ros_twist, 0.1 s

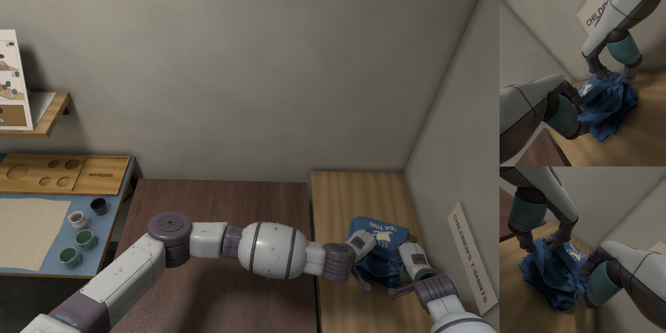R 863 -365 111, 27 2 -96, 89 38 25, 36, tips 22 30 153, 30 86 154, 6 86 154. L 839 -231 110, 26 1 -97, -94 24 -25, 25, tips 22 -37 153, 30 -83 154, 6 -82 154. Base. Camera 167 -221 1218, 57 32 -75, 47 -88 -2

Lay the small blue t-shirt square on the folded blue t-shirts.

right_twist: {linear: {x: -0.060, y: -0.012, z: 0.003}, angular: {x: 0.00, y: 0.07, z: 0.00}}
right_gripper: {position: 0.036}
right_thumb: {thumb_x: 0.000, thumb_y: 0.000, thumb_z: 0.000}
right_index: {index_x: 0.000, index_y: 0.000, index_z: 0.000}
right_middle: {middle_x: 0.000, middle_y: 0.000, middle_z: 0.000}
left_twist: {linear: {x: -0.057, y: -0.010, z: 0.002}, angular: {x: -0.01, y: 0.08, z: 0.00}}
left_gripper: {position: 0.026}
left_thumb: {thumb_x: -0.001, thumb_y: 0.030, thumb_z: 0.000}
left_index: {index_x: 0.000, index_y: 0.000, index_z: 0.000}
left_middle: {middle_x: 0.000, middle_y: 0.000, middle_z: 0.000}
cmd_vel: {linear: {x: 0.000, y: 0.000}, angular: {z: 0.00}}
